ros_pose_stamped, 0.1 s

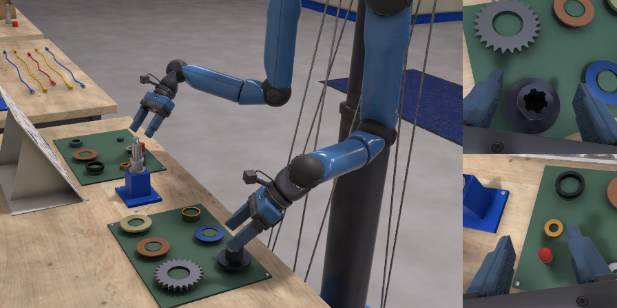R 458 -370 121, 66 24 -71, 34 -94 0, 58. L 476 236 85, 62 -32 -72, -46 -89 0, 78. Base. Camera 1062 1208 782, -46 -79 -40, -87 49 3
right_pose: {position: {x: 0.4578, y: -0.3700, z: 0.1211}, orientation: {x: -0.911, y: -0.157, z: -0.375, w: 0.067}}
right_gripper: {position: 0.0583}
left_pose: {position: {x: 0.4764, y: 0.2363, z: 0.0852}, orientation: {x: 0.901, y: -0.218, z: 0.363, w: 0.089}}
left_gripper: {position: 0.0780}
base: {forward: 0.0000, left: 0.0000, turn_left: 0.000}

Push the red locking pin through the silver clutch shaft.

right_pose: {position: {x: 0.4585, y: -0.3708, z: 0.1119}, orientation: {x: -0.911, y: -0.158, z: -0.375, w: 0.067}}
right_gripper: {position: 0.0423}
left_pose: {position: {x: 0.4765, y: 0.2361, z: 0.0853}, orientation: {x: 0.901, y: -0.218, z: 0.363, w: 0.089}}
base: {forward: -0.0001, left: 0.0002, turn_left: 0.000}
